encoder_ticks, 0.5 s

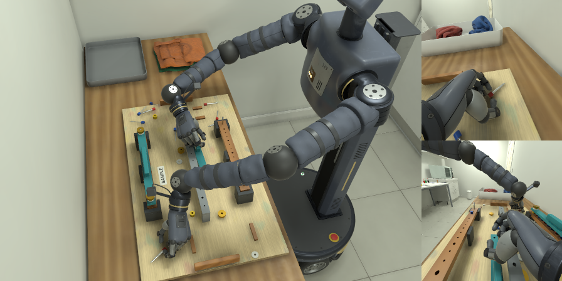R joints 58 21 -64 63 124 -71 -45, 514 16 98, -52 41 -74, 26 91 32, 13, tips 17 27 107, 17 67 108, 6 43 74, -10 40 66, -22 39 59. L joints 82 21 -119 50 56 -72 157, 725 346 25, 50 8 -87, 16 -99 0, 13, tips 18 -27 106, 18 -66 108, 6 -44 74, -10 -40 66, -22 -39 59. Torso joints 687. Base. Camera 721 911 1143, -16 -65 -75, -97 23 1
2703,2289,1320,2768,3455,1240,1536,13,17,27,107,17,67,108,6,43,74,-10,40,66,-22,39,59,2979,2291,692,2615,2690,1234,3837,13,18,-27,106,18,-66,108,6,-44,74,-10,-40,66,-22,-39,59,687,0,0,2048

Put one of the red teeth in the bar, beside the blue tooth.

2704,2288,1320,2766,3455,1239,1535,13,17,27,107,17,67,108,6,43,74,-10,40,66,-21,39,59,2956,2281,697,2578,2689,1247,3832,13,18,-27,106,18,-66,108,6,-44,75,-10,-40,65,-22,-39,59,687,0,0,2048
